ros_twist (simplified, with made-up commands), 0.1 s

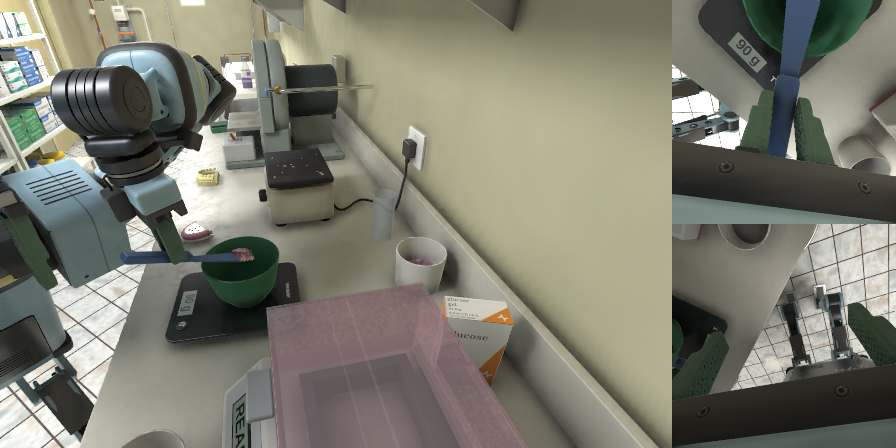R 425 77 262, 0 0 -100, 0 -100 0, 110. L 349 286 169, 2 9 -100, 99 -15 1, 21. Camera 781 99 465, -51 68 -53, 80 60 -1

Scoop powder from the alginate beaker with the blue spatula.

right_twist: {linear: {x: 0.000, y: 0.000, z: 0.000}, angular: {x: 0.00, y: 0.00, z: 0.00}}
right_gripper: {position: 0.110}
left_twist: {linear: {x: 0.007, y: 0.052, z: 0.045}, angular: {x: -0.71, y: 0.11, z: 0.00}}
left_gripper: {position: 0.000}
